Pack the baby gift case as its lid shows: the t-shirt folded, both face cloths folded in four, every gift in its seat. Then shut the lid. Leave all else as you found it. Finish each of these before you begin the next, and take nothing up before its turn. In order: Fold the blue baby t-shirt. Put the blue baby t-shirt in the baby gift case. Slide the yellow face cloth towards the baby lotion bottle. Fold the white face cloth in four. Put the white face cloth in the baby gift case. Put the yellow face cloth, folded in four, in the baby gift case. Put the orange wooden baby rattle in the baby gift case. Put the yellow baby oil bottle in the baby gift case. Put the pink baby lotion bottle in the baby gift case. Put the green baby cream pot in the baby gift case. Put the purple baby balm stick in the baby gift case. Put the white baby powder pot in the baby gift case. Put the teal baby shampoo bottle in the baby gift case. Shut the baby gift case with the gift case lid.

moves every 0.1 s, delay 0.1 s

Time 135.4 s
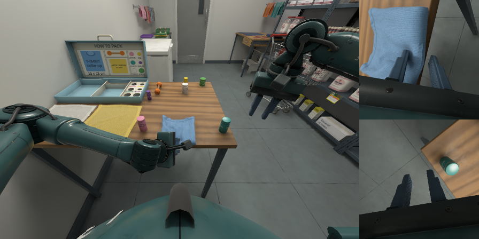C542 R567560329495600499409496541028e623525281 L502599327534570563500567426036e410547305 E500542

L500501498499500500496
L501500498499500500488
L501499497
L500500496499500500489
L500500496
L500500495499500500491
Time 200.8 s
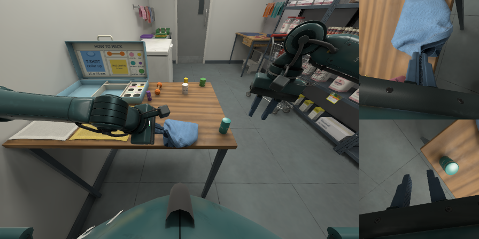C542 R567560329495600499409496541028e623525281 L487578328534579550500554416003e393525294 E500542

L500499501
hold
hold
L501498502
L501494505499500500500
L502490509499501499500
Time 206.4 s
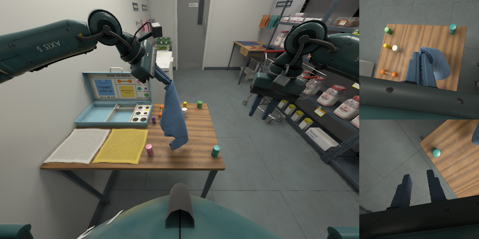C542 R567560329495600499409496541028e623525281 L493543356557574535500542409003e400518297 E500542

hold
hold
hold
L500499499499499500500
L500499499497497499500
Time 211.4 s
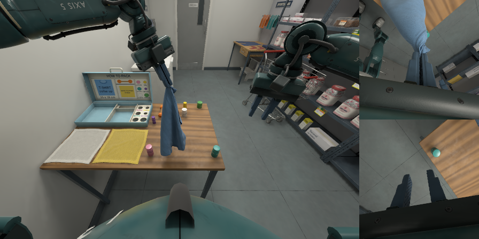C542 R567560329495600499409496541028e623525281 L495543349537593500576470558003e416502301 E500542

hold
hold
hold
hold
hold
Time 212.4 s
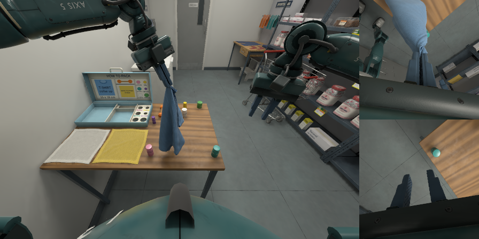C542 R567560330495600499409496541028e623525281 L495543349537593500576470557003e416502301 E500542

hold
hold
hold
hold
hold
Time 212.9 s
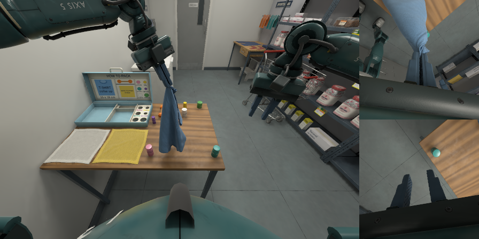C542 R567560330495600499409496541028e623525281 L495543349537593500576470557003e416502301 E500542

hold
hold
hold
hold
hold
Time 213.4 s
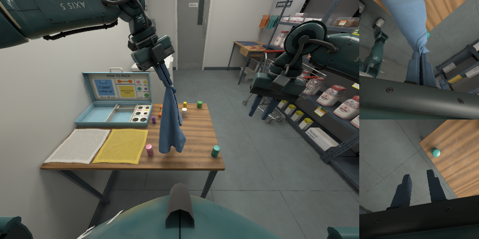C542 R567560330495600499409496541028e623525281 L495543349537593500576470557003e416502301 E500542

hold
hold
hold
hold
hold
hold
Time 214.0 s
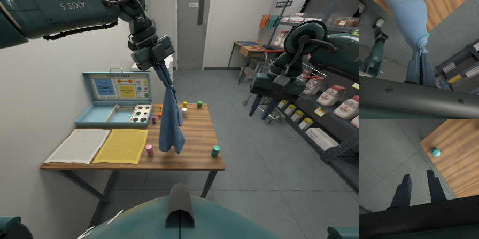C542 R567560330495600499409496541028e623525281 L495543349537593500576470557003e416502301 E500542

hold
hold
hold
hold
hold
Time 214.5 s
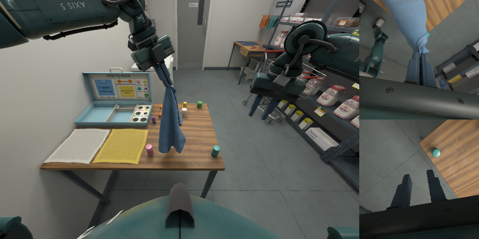C542 R567560330495600499409496541028e623525281 L495543349537593500576470557003e416502301 E500542

hold
hold
hold
hold
hold
hold
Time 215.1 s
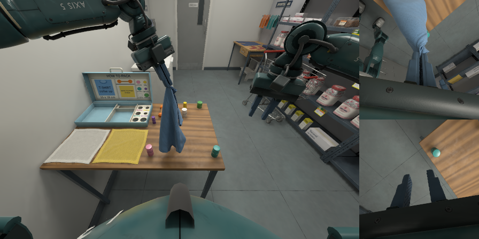C542 R567560330495600499409496541028e623525281 L495543349537593500576470557003e416502301 E500542

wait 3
R499500500500501501500
R498499501499503502503
R496499502498505503500
R494500502498507505503
R492500503498509507500
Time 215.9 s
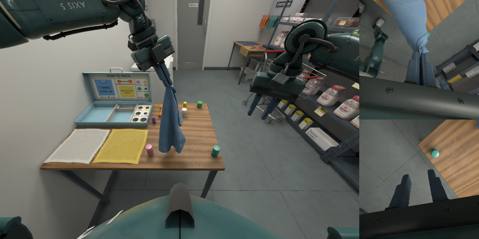C542 R566560330492600498411494544031e623525281 L495543349537593500576470557003e416502301 E500542

R491499504497511508500
R490498504497512509500
R490498504497512509500
R490499505497513509500
R490499505497513509504
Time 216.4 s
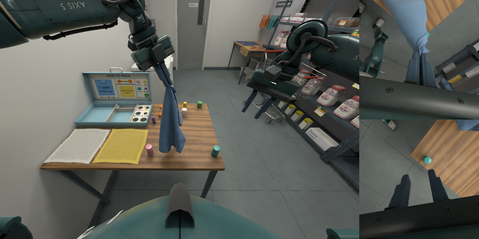C542 R561559332476597495423484561032e623527281 L495543349537593500576470557003e416502301 E500542

R489498505496513510500
R490498505496513510500
R490498505497513510500
R490498505497512509500
R489498505497512509500
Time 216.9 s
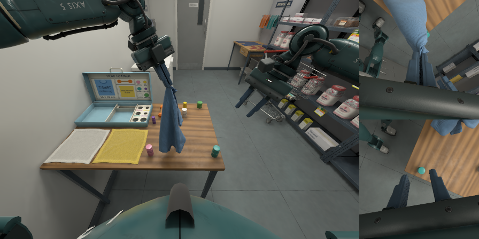C542 R555558334458591497444477579036e625529280 L495543349537593500576470557003e416502301 E500542

R489499506497513509504
R490498506497513509500
R491498505497512510500
R490498505496512510500
R490498506496513509500
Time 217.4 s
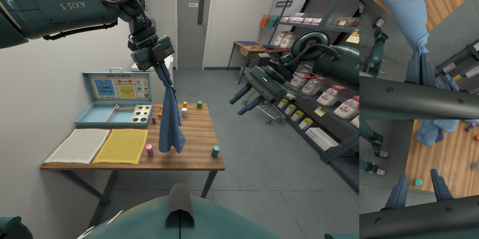C542 R550557337443582503468475591040e626532278 L495543349537593500576470557003e416502301 E500542

R490497507497513510500
R489497507497511510503
R485495507498509511500
R480493508498507512500
R476491509499504512500
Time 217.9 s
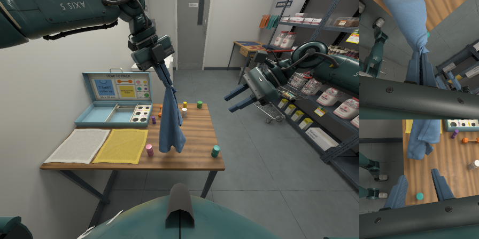C542 R543556341430571511492477597043e627534277 L495543349537593500576470557003e416502301 E500542

R472489510500501513500e494503510 Le500501500
R469487511501499515500e491504514
R466485511502498516500
R466486511502497515500
R468487510502497514500
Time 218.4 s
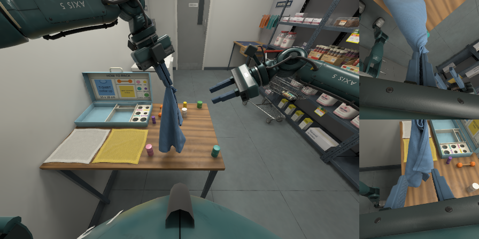C542 R528549346414550512500477597043e623536283 L495543349537593500576470557003e416502301 E500542

R473488509502497512500
R478490507502498510500
R485493505501499507500
R490496503500499505500
hold
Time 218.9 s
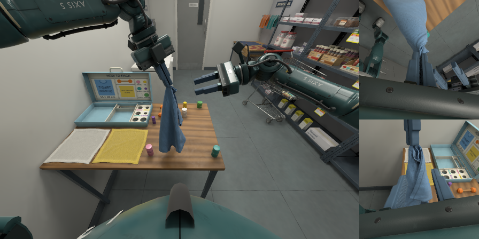C542 R515543350406532508500475597043e616542291 L495543349537593500576470557003e416502301 E500542

hold
hold
R497501500
R494502500500500500497
R490504500
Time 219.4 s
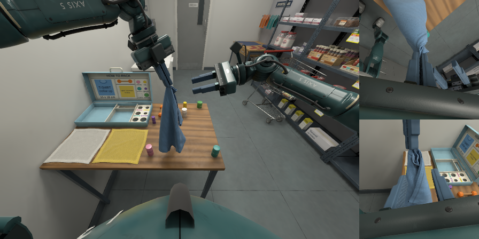C542 R512543350405530508500474597043e615543292 L495543349537593500576470557003e416502301 E500542

R487505499500500500497
R484506500
R483506500501500500497
R483506500
R484505500
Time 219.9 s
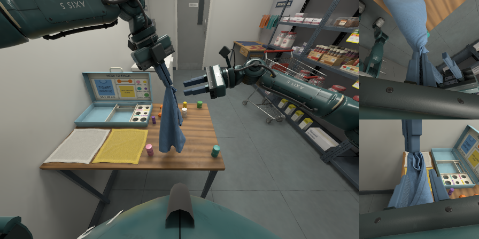C542 R505545350405529508500474596034e612544295 L495543349537593500576470557003e416502301 E500542

R486504500
R488504500500500500496
R489503500
R491502501500500500496
R493501501e497495503
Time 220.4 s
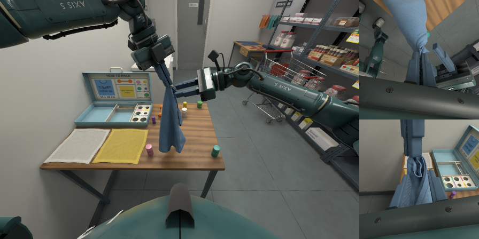C542 R498547350405529508500474597027e608545298 L495543349537593500576470557003e416502301 E500542

R495501500e497495503
R497501500e499498501
Re500499500
hold
R500500500500500499492
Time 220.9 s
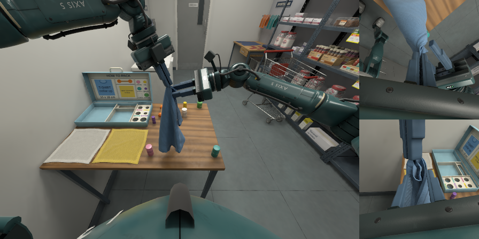C542 R496548350405529508500474597026e606543299 L495543349537593500576470557003e416502301 E500542

hold
R500500500500500500500
hold
hold
R500500500500500500492
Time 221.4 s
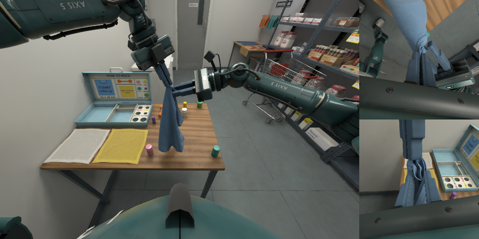C542 R496548350405530508500474597018e606543299 L495543349537593500576470557003e416502301 E500542

hold
hold
hold
hold
hold
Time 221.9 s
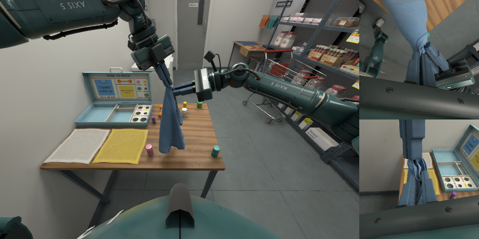C542 R496548350405530508500474597010e606543299 L495543349537593500576470557003e416502301 E500542

hold
hold
hold
hold
hold
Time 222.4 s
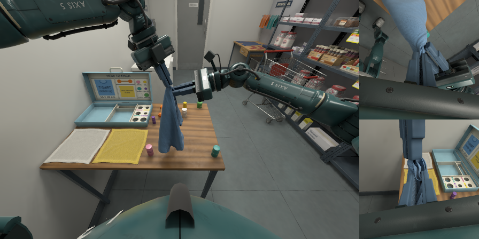C542 R496548350405530508500474597010e606543299 L495543349537593500576470557003e416502301 E500542

hold
hold
hold
hold
hold
hold
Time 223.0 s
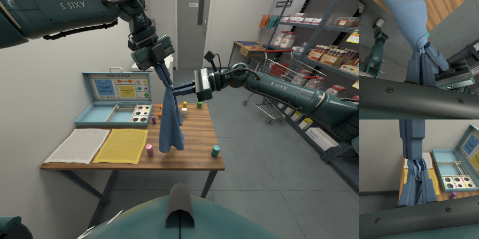C542 R496548350405530508500474597010e606543299 L495543349537593500576470557003e416502301 E500542

hold
hold
hold
hold
hold
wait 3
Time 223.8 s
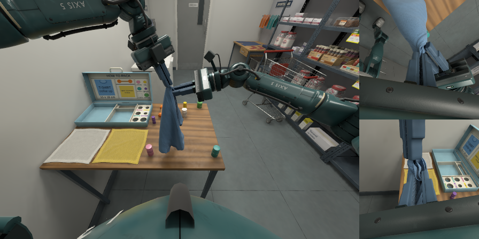C542 R496548350405530508500474597010e606543299 L495543349537593500576470557003e416502301 E500542

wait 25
R500500500500500500496
hold
hold
R500500500500500500497
hold
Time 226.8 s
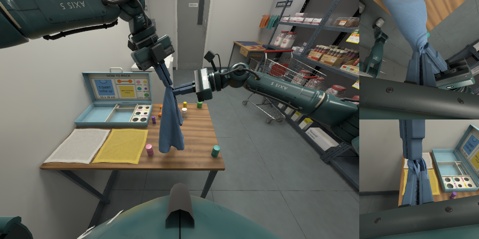C542 R496548350405530508500474597003e606543299 L495543349537593500576470557003e416502301 E500542

R500500500500500500504
R500500500500500500495
hold
hold
hold
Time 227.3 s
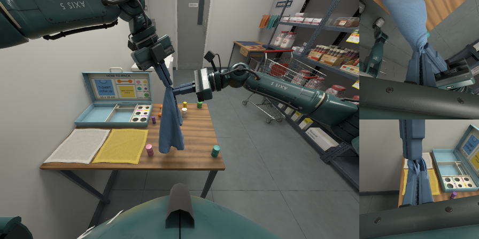C542 R496548350405530508500474597002e606543299 L495543349537593500576470557003e416502301 E500542

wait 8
L500500500500500500507
hold
hold
hold
L500499500500500500507
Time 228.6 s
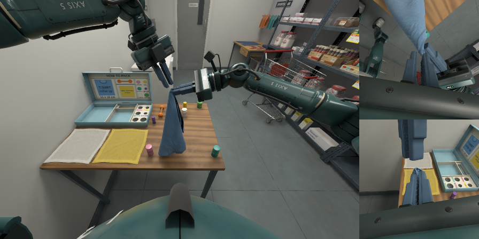C542 R496548350405530508500474597002e606543299 L495543349537593500576470557009e416502301 E500542

L498499500
L495496500500500500506
L489491500
L484487500501501500503
R500499500 L481486500502503500500
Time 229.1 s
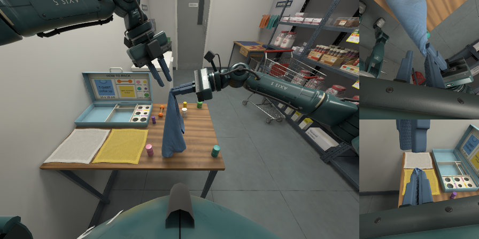C542 R496548350405530508500474597002e606543299 L491540349537593500576470557025e415502300 E500542

L481488499503506500500
R501499501500500499500 L484492500505508500500
R502499501 L488497500507511500504
R502498500500501498500 L491501500508513500500
L492503501508514501500
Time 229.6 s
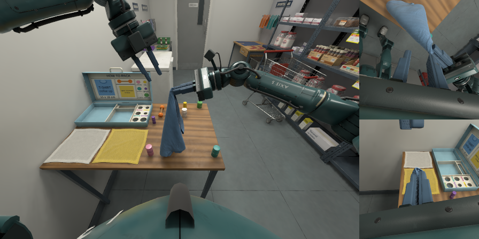C542 R496548351405531508499474597002e606542299 L483536349538593503583465542029e409502297 E500542

R501498501 L493503501508515501500
R502498501500500499500 L493504500508515500500
R502498501500500498500 L493504500508514500500
R501498500500501498500 L493504500509514500504e491502495
R501498500 L493503500509514501500
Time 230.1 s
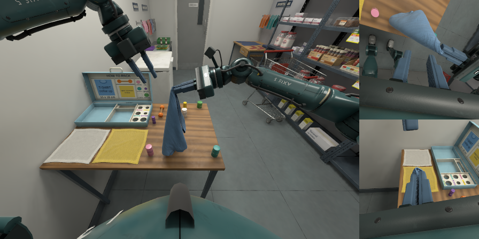C542 R497547351406534509500474597002e607540299 L479538349538592507591461513030e404505295 E500542

R502498500500500499500 L493503500508514501500
R502499501500500498500 L493504501508514500500
R502499501 L493504501509514500500
R501498500500500498500 L493503500509514500500
R502498500 L494503499508515500504
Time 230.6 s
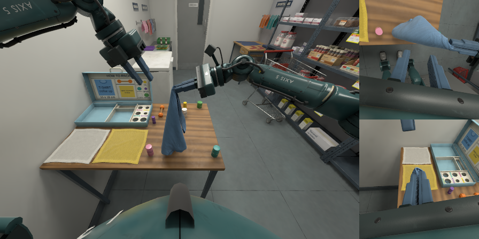C542 R498546351407536509500474597002e607538299 L475540349540591512591462482033e400508293 E500542

R502498501500501499500 L493503500508515501500
R502498501500501499500 L493503500508514501505
R501498500500500498500 L493504500508514500500
R501498500500500498500 L493504500509514500500
R501498501 L494503500509514500500
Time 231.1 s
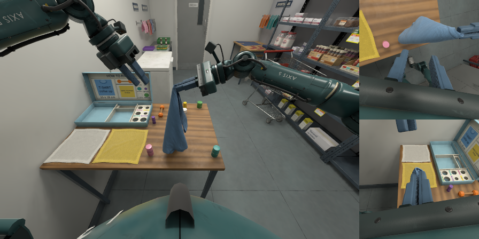C542 R499545351409539510500474597002e607536299 L472542349543589514582467453039e395512291 E500542

R502498501500500499500 L494503500508514501500
R502499500500501498500 L493503500508514501500
R502499500 L493503500508515500504
R502498500500500499500 L493504500508515500500
R502498501500500499500 L493504500508514500504
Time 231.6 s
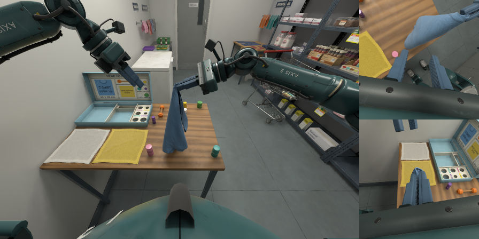C542 R500544352410542511500474597002e608534299 L468543349547587516566477428043e391516289 E500542

R501498501500500498500 L494503500509514500500
R501498500 L494503500509514501500
R501498500500500499500 L494503499508514501500
R502499501500501499500 L493503499508514500503
R502498501500501498500 L493503500508514500500
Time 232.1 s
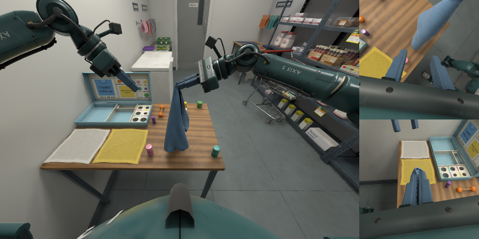C542 R501543352411544511500474597002e607533299 L465545349551585516544491411046e388520287 E500542

R502498500 L493504500509515500500
R502498500500500498500 L493504500509515501500
L494503499508514501503e496504496
R501498501500500499500 L494503499508514500500e496501495
R502498501500501498500 L494505499508514499500e495506495
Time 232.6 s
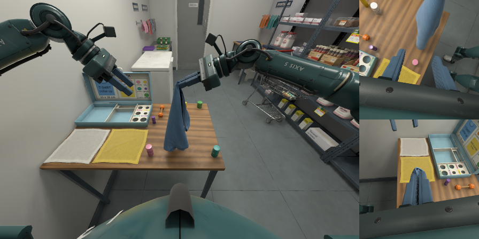C542 R501543352412546512500474597002e607531299 L461547349555582515519506402049e385523284 E500542

R502497500500501497500 L495508499508512498500e494509494
R502497500500501497500 L497514499507510495503
R503495501500501496500 L499521499505509492500
R503494502500501495500 L502527498504507489500
R503493502500502494500 L504532498503505486500
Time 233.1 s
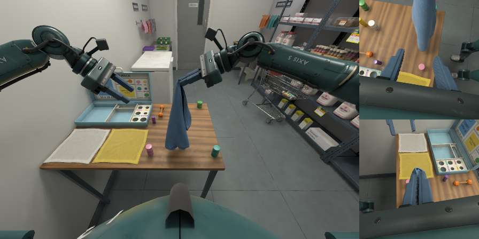C542 R503540353415552514500474597002e607528299 L459554348565575514500518402052e382529281 E500542

R503493501500502493500 L505535498503504484504
R504492501500502493500 L505535498502503484500
R504492501500502493500 L504535497502503484500
R504493501500501493500 L504536497503504484500
R503493501500501494500 L503533498503503485503
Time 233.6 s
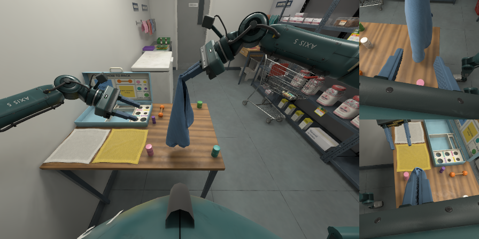C542 R505537353423562517500474597002e605521299 L462573347585552511499523403056e378542275 E500542

R502494501500501494500 L503529498502503487500
R502495501500501495500 L503522498501503490500
R502497500500501497500 L503516498501502493500
R501498500 L501509499501501496500
hold
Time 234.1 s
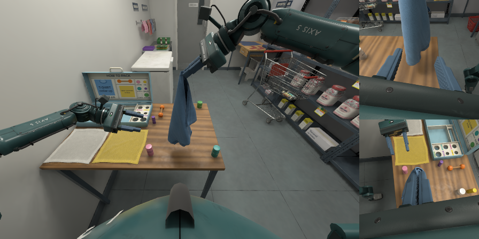C542 R506534353429568518500474597002e603516299 L463585346594534509500525403059e380553274 E500542

L500500500500500499500
hold
hold
hold
hold
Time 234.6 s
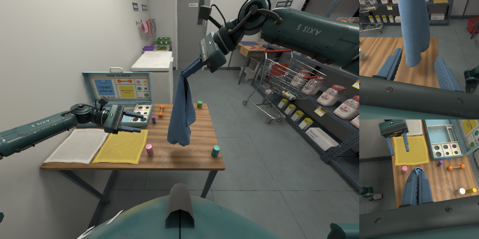C542 R506534354429568518500474597002e603515299 L463585346594533509500526403059e380554274 E500542

hold
hold
hold
hold
hold
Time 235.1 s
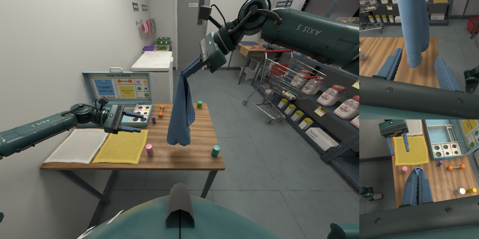C542 R506534354429568518500474597002e603515299 L463585346594533509500526403059e380554274 E500542

hold
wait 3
R501500500500501500500 L501500500
R501500501500503500500 L503500499499499500500
R501499501500506500500 L505500498499498499500
R502499502500508500500 L506500498499497499500
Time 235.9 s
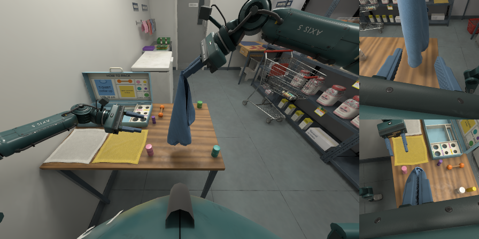C542 R506534354429568520503475597002e603515299 L464585346594533509501525403059e380554274 E500542

R502499502499511499500 L508499497498495498500
R502499503499513499500 L509499497498495498500
R503499503499515500500 L510500497498495498500e498498497
R504499503499516500500 L512500497497494498497e498498497
R504499502498516500500 L512499496497494498500e498499497
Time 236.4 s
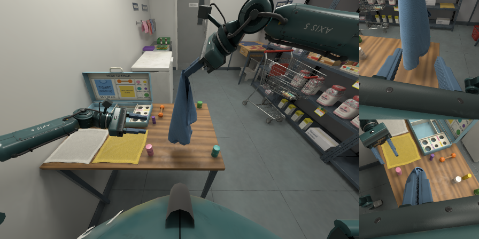C542 R507534355436569534525476594002e604511296 L469585344594530517510521403058e379554272 E500542

R504499502498515500500 L511500496498494498500e498500496
R504499503499515500500 L511499497498494497500e499501497
R504499503499516499500 L511500496497494497500
R504500502498516499500 L511500496497494498500
R503499502498516500500 L510499496498494498500
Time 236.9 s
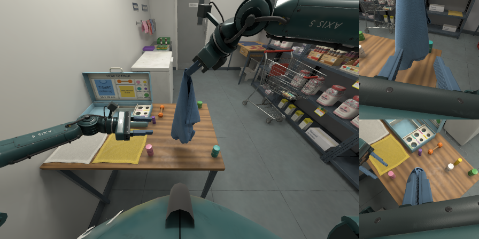C542 R509534357449571549551479584002e603503293 L475585342593527526522515404056e378554270 E500542

R504499502499516500500e492484495 L511499497498494498500
R505500502499516500500e491484496 L511500497498494498497
R505499502498515500500e490486497 L511499496498494497500
R504499502498515500500 L511500496497494497500
R504499501499516499500 L511500496497494498500
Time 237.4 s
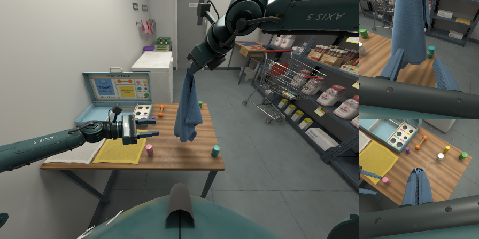C542 R512534358465572559572481566002e599495291 L481585340591524535534510406053e378555270 E500542

R504499501499516499500 L511499496498495498500
R505500501498516500500 L511500496498494497500
R505500501498515500500 L511500497497494497497
R505500501499515500500 L511500497497494498500
R504499501499514500500 L510499497498495498500
